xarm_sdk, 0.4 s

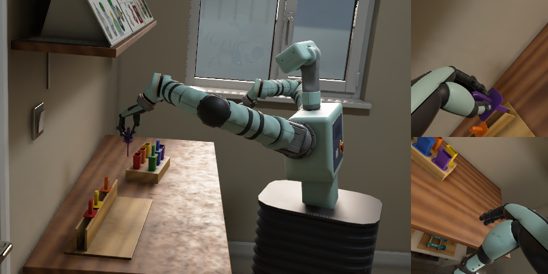R 407 -230 165, 0 0 -100, 100 0 0, 81, tips 13 -10 103, 18 89 104, 3 90 105. L 592 333 222, 0 1 -100, -95 -30 0, 4, tips 13 -32 105, 21 -49 105, 5 -49 106. Base. Camera -235 1847 691, 33 -91 -26, -93 -36 8
right.set_servo_cartesian([407.0, -229.7, 164.9, -179.9, 0.0, 90.0])
right.set_gripper_position(850)
right.move_thumb(12.6, -10.4, 103.3)
right.move_index(17.8, 89.0, 104.3)
right.move_middle(3.4, 89.6, 105.3)
left.set_servo_cartesian([591.6, 332.8, 222.3, -179.9, 0.3, -72.2])
left.set_gripper_position(47)
left.move_thumb(12.9, -31.8, 104.7)
left.move_index(20.6, -48.9, 105.0)
left.move_middle(4.8, -48.8, 105.5)
base.move(0.0, 0.0, 0.0)

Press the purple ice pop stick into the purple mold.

right.set_servo_cartesian([406.8, -230.0, 164.9, -179.9, -0.1, 90.0])
right.move_thumb(12.6, -10.3, 103.3)
left.set_servo_cartesian([602.4, 233.0, 228.4, -180.2, -0.2, -73.8])
left.set_gripper_position(0)
left.move_thumb(13.9, -47.6, 98.9)
left.move_index(18.9, -41.9, 102.3)
left.move_middle(4.9, -41.6, 102.2)
